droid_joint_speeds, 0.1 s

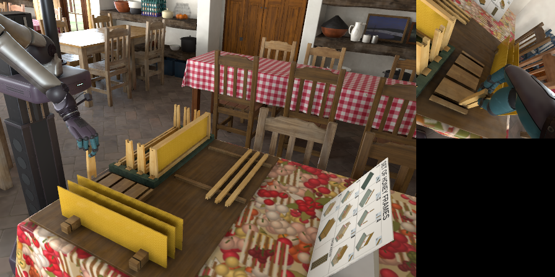R joints 72 60 45 136 17 -35 -67, 393 -102 932, 0 0 -100, 100 -6 0, 5, tips 15 35 125, 25 54 126, 7 56 125, -10 41 57, -21 40 52. Torso joints 825. Base. Camera 1234 -802 1526, -41 79 -45, 88 48 5

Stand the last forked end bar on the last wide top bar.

[-0.31, 0.08, 0.20, 0.16, 0.51, -0.77, 0.47, 1.00, 0.000, 0.000, 0.000, 0.000, 0.000, 0.000, 0.000, 0.000, 0.000, 0.000, 0.000, 0.000, 0.000, 0.000, 0.000, 0.000, 0.000, 0.000, 0.00]
